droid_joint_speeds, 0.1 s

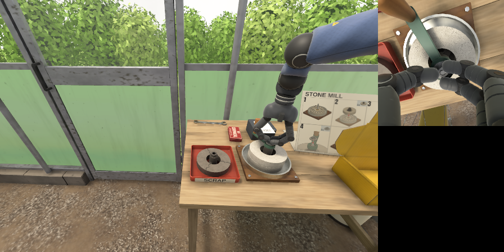R joints 140 37 -138 115 -62 28 -95, 690 -269 927, 0 -1 -100, -28 -96 1, 2, tips 0 -15 158, 15 11 160, -15 9 159. Torso joints 494. Base. Head 7 32. Camera 144 6 1331, 84 10 -54, 12 -99 0

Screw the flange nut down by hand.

[-0.10, 0.09, 0.20, -0.01, -0.18, -0.07, 1.76, 1.00, 0.000, 0.016, -0.004, 0.000, 0.000, 0.000, 0.000, -0.013, -0.002, -0.004, 0.000, 0.000, 0.00, 0.00, 0.00]
